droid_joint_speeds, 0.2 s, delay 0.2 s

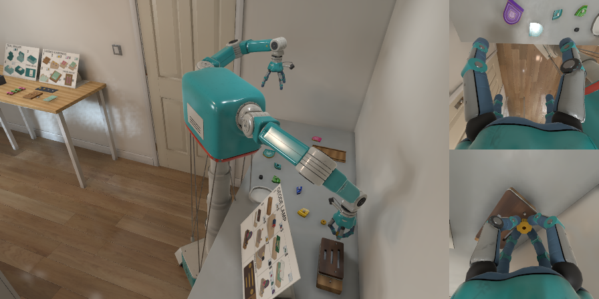R joints -9 96 -33 97 -88 47 -128, 243 -614 111, 0 1 -100, 64 -77 0, 18, tips 0 -16 123, 17 0 123, 0 15 124, -15 0 124. L joints 88 53 -58 104 -78 104 -18, 423 176 438, 0 0 -100, 0 -100 0, 126, tips 0 73 123, 73 0 123, 0 -73 123, -73 0 123. Torso joints 646. Base. Camera -541 -1082 1058, 38 73 -57, 89 -45 2

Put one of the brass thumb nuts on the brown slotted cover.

[0.01, -0.02, -0.01, 0.00, -0.03, 0.00, 0.02, 0.97, 0.000, 0.000, 0.000, 0.000, 0.000, 0.000, 0.000, 0.000, 0.000, 0.000, 0.000, 0.000, 0.00, 0.00, 0.00, 0.00, 0.00, 0.00, 0.00, 0.00, 0.000, 0.000, 0.000, 0.000, 0.000, 0.000, 0.000, 0.000, 0.000, 0.000, 0.000, 0.000, 0.000, 0.000, 0.000, 0.00]
